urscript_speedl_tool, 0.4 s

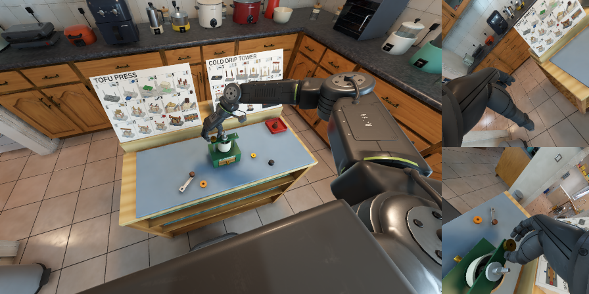R -32 491 402, 1 100 1, -93 1 -37, 30, tips 13 18 104, 20 60 105, 5 60 105, -8 33 55, -18 33 50. L -546 279 45, 0 100 0, 29 0 -96, 81, tips 13 10 103, 18 -89 104, 3 -89 105, -11 -90 102, -24 -88 86. Base. Head -17 54. Camera 1466, 0 81 58, 100 0 0

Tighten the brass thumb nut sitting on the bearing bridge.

speedl(in_tool([-0.001, 0.005, 0.014, 0.00, 0.00, -1.51]), a=5) # right
rq_move(161) # right
set_thumb([0.000, 0.000, 0.000]) # right
set_index([0.000, 0.000, 0.000]) # right
set_middle([0.000, 0.000, 0.000]) # right
set_ring([0.000, 0.000, 0.000]) # right
set_little([0.000, 0.000, 0.000]) # right
speedl(in_tool([-0.002, -0.001, 0.001, 0.00, 0.00, 0.00]), a=5) # left
rq_move(0) # left
set_thumb([0.000, 0.000, 0.000]) # left
set_index([0.000, 0.000, 0.000]) # left
set_middle([0.000, 0.000, 0.000]) # left
set_ring([0.000, 0.000, 0.000]) # left
set_little([0.000, 0.000, 0.000]) # left
set_base([0.000, 0.000, 0.000])
set_head([0.00, 0.00])
